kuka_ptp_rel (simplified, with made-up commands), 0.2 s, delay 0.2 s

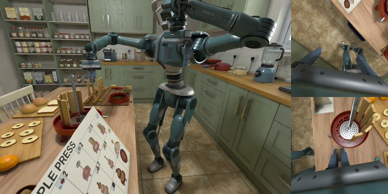R joints 104 41 -114 87 -65 53 150, 558 -149 271, 18 41 -89, 91 -40 0, 10. L joints 125 73 -96 122 114 -107 52, 329 306 420, 0 0 -100, 0 -100 0, 110. Torso joints 465. Base. Camera 791 734 490, -55 -76 -35, -81 58 2

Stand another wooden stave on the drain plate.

R: PTP_REL {A1 -2.07, A2 -7.63, A3 1.37, A4 -6.95, A5 0.56, A6 0.20, A7 -0.22}
R: GRIP(0.0)
L: PTP_REL {A1 0.00, A2 -0.10, A3 0.00, A4 -0.02, A5 0.02, A6 0.01, A7 0.07}
